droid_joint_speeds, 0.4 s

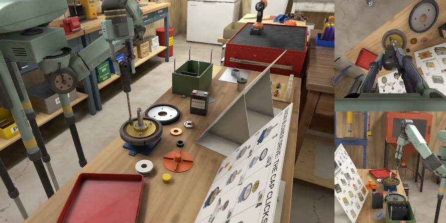R joints -47 111 46 110 55 111 146, 556 -110 283, 10 -13 -99, 73 68 -2, 31. Torso joints 610. Base. Camera 856 -794 570, -20 83 -53, 98 22 -2

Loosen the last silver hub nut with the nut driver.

[-0.21, 0.40, 0.19, 0.00, -0.13, -0.21, -2.02, 0.82, 0.002, 0.000, 0.000, 0.000]
